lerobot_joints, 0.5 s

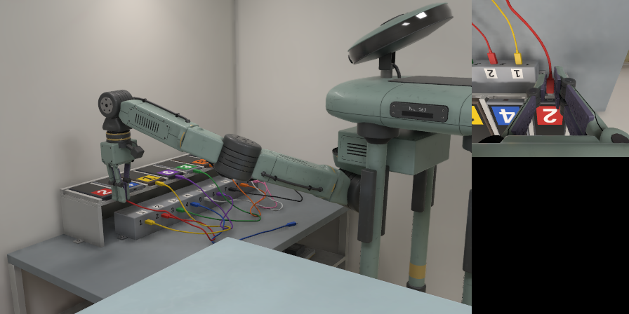R joints -71 110 82 55 -102 -107 7, 693 421 148, 0 0 -100, -10 99 0, 12. Torso joints 587. Base. Camera -457 1178 570, 67 -70 -23, -73 -69 -2
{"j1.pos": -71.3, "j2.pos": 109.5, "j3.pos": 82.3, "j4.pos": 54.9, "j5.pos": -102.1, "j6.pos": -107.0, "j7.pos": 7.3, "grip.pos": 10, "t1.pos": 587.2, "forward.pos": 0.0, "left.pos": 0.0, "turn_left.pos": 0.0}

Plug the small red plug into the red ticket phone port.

{"j1.pos": -68.6, "j2.pos": 109.4, "j3.pos": 82.8, "j4.pos": 51.2, "j5.pos": -101.2, "j6.pos": -107.3, "j7.pos": 8.0, "grip.pos": 6, "t1.pos": 587.2, "forward.pos": 0.1, "left.pos": 0.0, "turn_left.pos": 0.0}
